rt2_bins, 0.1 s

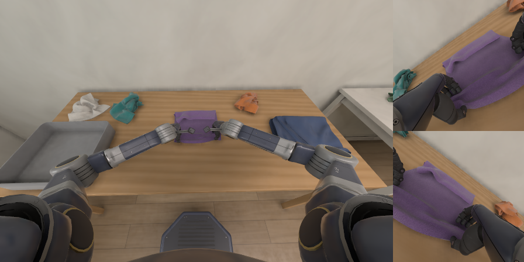R 559 -109 816, 3 9 -100, 100 7 4, 37, tips 16 26 123, 21 77 125, 4 80 124, -12 79 122, -27 80 109. L 541 99 816, 4 -8 -100, -100 -8 -4, 37, tips 16 -25 123, 21 -75 125, 4 -80 125, -13 -78 122, -27 -80 109. Base. Head 0 52. Camera 108 0 1427, 62 0 -79, 0 -100 0

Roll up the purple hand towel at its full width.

0 128 128 128 128 128 128 162 128 126 128 128 128 128 128 128 128 128 128 128 128 128 128 127 128 128 128 128 128 164 128 129 128 128 128 128 128 128 128 128 128 128 128 128 128 128 128 128 128 128
